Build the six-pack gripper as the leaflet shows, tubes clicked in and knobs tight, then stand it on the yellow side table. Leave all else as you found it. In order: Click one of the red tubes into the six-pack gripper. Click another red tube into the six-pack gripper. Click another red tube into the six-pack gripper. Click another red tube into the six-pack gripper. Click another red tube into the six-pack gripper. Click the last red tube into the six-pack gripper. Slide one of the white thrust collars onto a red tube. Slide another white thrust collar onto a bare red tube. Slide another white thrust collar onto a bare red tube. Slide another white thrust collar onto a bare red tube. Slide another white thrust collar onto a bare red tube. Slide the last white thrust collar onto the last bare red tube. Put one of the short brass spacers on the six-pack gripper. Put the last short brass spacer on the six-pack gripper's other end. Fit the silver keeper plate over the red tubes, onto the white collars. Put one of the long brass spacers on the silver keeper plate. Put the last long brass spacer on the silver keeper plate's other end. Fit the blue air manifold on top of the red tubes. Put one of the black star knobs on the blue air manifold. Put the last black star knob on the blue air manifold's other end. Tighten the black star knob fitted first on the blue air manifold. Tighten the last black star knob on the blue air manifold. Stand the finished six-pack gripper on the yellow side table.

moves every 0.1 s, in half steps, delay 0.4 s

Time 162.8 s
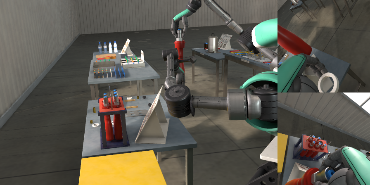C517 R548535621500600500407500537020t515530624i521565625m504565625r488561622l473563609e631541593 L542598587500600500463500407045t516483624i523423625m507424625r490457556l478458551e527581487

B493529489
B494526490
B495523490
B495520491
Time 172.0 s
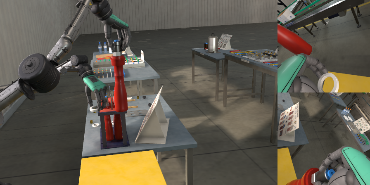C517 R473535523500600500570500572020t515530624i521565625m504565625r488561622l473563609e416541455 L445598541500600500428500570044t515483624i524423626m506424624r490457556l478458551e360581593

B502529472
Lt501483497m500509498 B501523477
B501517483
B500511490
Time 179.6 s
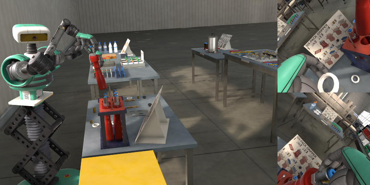C517 R421557688522597504596478515020t515530624i521565625m504565625r488561622l473563609e365560612 L414592751501600500407501537044t516483624i524423626m506424625r490457556l478458551e359576832

R499572506
R504568502
R504554500
R502536501
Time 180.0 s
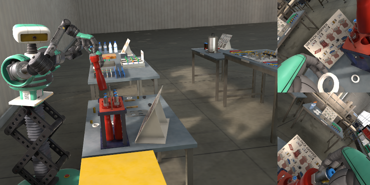C517 R421560688525597503596475515020t515530624i521565625m504565625r488561622l473563609e364563610 L414592751500600500407500537044t516483624i524423626m506424625r490457556l478458551e359576832

R499514502501500498500
R497502501
hold
hold
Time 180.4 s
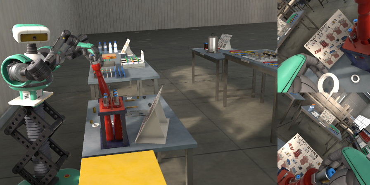C517 R422573689528596504595472515020t515531624i521565625m504565625r488561622l473563609e363569607 L415592751500600500407500537044t516483624i524423626m506424625r490457556l478458551e359576832

hold
R500508500e495496496
R497518501
R496522500
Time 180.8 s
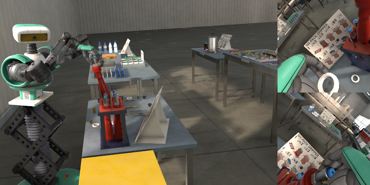C517 R422574689528596504595471515020t515531624i521565625m504565625r488561622l473563609e363569607 L414592751500600500407500537044t516483624i524423626m506424625r490457556l478458551e359576832

R492514499
R484510497
R479506497500500500500
R494504499498500504500
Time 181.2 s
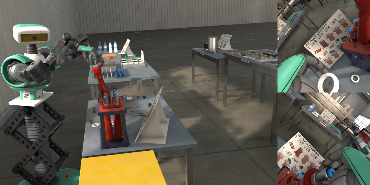C517 R421577689528596504595471515020t515531624i521565625m504565625r488561622l473563609e362570606 L414592751500600500407500537044t516483624i524423626m506424625r490457556l478458551e360577832

R512504503499500508500
R526506505497500512500
R526508505497500512500
R516504503
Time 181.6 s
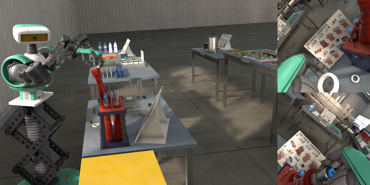C517 R419580688528596504595472515020t515530624i521565625m504565625r488561622l473563609e361571605 L414592751500600500407500537044t516483624i524423626m506424625r490457556l478458551e360577832

R506500501
hold
hold
hold
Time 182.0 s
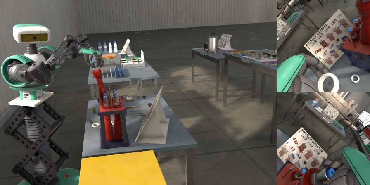C517 R423582689521598502597479515020t515530624i521565625m504565625r488561622l473563609e364571608 L415592751500600500407500537044t516483624i524423626m506424625r490457556l478458551e360577832

R524518504500500509500
R547544508498500519500
R551570507497500521500
R539582506498500514500
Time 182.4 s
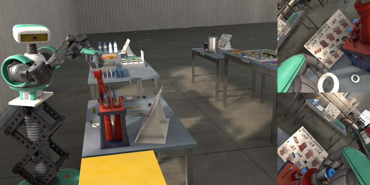C517 R424582689521598502597479515020t515530624i521565625m504565625r488561622l473563609e364571608 L414592751500600500407500537044t516483624i524423626m506424625r490457556l478458551e360577832

R524592504499500508500e502534501
R512598503499500506500e497536497
R504600500e492540492
R500600500e491544491
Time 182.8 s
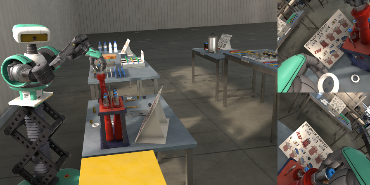C517 R431592690510600501598490516020t515530624i521565625m504565625r488561622l473563609e368575612 L415592751500600500407500537044t516483624i524423626m506424625r490457556l478458551e360577832

R500582500e492534494
R498560499
R498532499
hold
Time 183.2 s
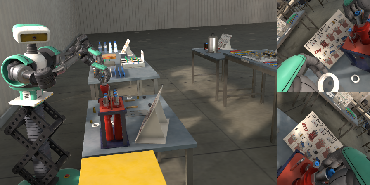C517 R433612691506600500599494515020t515530624i521565625m504565625r488561622l473563609e367583611 L414592751500600500407500537044t516483624i524423626m506424625r490457556l478458551e359577832

hold
hold
R498504499
R499512497
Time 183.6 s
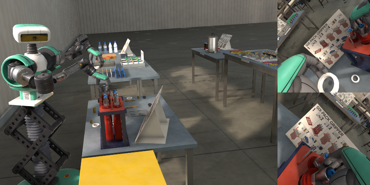C517 R433623691506600501599494515020t515530624i521565625m504565625r488561622l473563609e366586611 L415592751500600500407500537044t516483624i524423626m506424625r490457556l478458551e359577832

R499516497t503521493i499483494m501493497
R500512500
R500506500
hold
